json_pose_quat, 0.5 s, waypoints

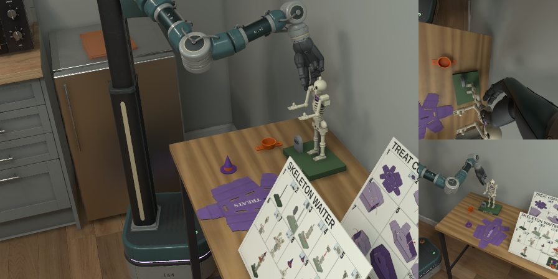R 560 -419 1064, -3 -76 -65, 48 56 -67, 18, tips 15 30 125, 24 64 126, 6 63 125, -10 40 66, -21 39 60. Base. Camera 355 -2112 1903, -6 86 -51, 100 2 -8
{"arm": {"position": [0.560, -0.419, 1.064], "rotation": [0.089, 0.235, 0.879, -0.406], "gripper": 0.018, "thumb": [0.015, 0.030, 0.125], "index": [0.024, 0.064, 0.126], "middle": [0.006, 0.063, 0.125], "ring": [-0.010, 0.040, 0.066], "little": [-0.021, 0.039, 0.060]}, "base": [0.000, 0.000, 0.000]}

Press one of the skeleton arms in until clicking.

{"arm": {"position": [0.561, -0.418, 1.070], "rotation": [0.045, 0.360, 0.891, -0.274], "middle": [0.006, 0.064, 0.126], "little": [-0.021, 0.039, 0.059]}}
